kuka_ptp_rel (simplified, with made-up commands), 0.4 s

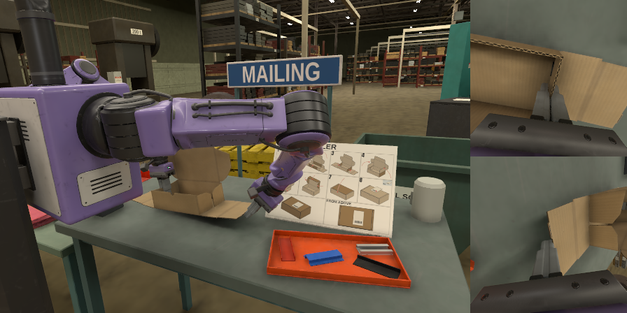R joints 96 59 52 98 -32 -50 19, 477 -208 45, -1 61 -79, -1 79 61, 0. L joints 118 26 26 104 -48 -37 54, 472 175 35, 0 -15 -99, -1 99 -15, 6. Torso joints 833. Base. Camera -247 -694 476, 78 57 -27, 58 -81 -4

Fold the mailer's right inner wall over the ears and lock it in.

R: PTP_REL {A1 0.34, A2 -0.01, A3 1.58, A4 1.48, A5 3.47, A6 0.14, A7 -0.82}
R: GRIP(36.7)
L: PTP_REL {A1 0.30, A2 -8.27, A3 -1.88, A4 -1.68, A5 0.29, A6 -1.65, A7 6.21}
L: GRIP(0.0)
